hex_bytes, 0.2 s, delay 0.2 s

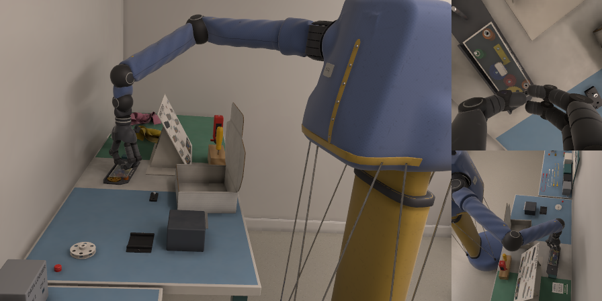R -352 606 1499, 3 100 -1, 82 -3 -58, 0, tips 0 -12 158, 15 10 160, -15 8 159. Camera 666, 3 32 95, 100 -8 0

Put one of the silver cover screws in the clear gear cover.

80080583F800800800FFF800800800800800800800800800
